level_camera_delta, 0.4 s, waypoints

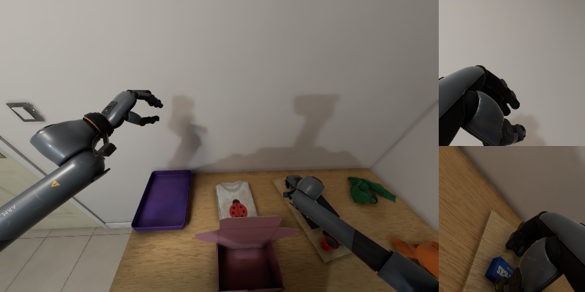R 373 667 422, 23 97 0, 1 0 100, 44, tips 17 16 124, 26 77 125, 6 77 124, -13 40 67. L -198 213 416, 49 55 67, -18 82 -54, 24, tips 16 -26 124, 25 -67 125, 6 -67 124, -14 -68 121. Base. Camera 1485, 0 65 76, 100 0 0

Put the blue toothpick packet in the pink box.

R509531499500500500499t500501499i500500500m500500500r500500499 L500500500500500500501t500500500i500500500m500500500r500500500 B500500500
